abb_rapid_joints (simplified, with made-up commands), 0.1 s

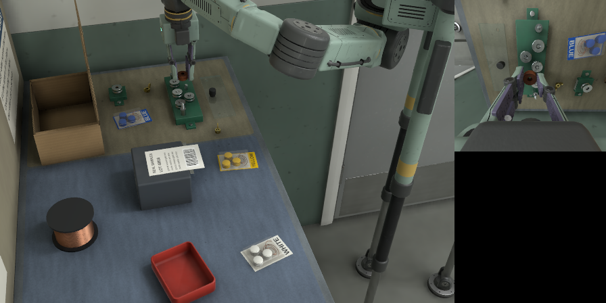R joints -72 111 82 105 -112 -92 -155, 678 129 88, 0 0 -100, 86 51 0, 24. Torso joints 578. Base. Camera 213 1277 895, 22 -72 -66, -96 -29 0
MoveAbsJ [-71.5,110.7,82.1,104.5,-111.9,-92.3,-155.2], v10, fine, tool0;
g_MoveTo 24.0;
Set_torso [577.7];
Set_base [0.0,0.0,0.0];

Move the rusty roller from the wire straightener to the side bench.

MoveAbsJ [-75.5,109.3,82.4,100.2,-110.4,-93.9,-147.0], v400, fine, tool0;
g_MoveTo 18.3;
Set_torso [578.7];
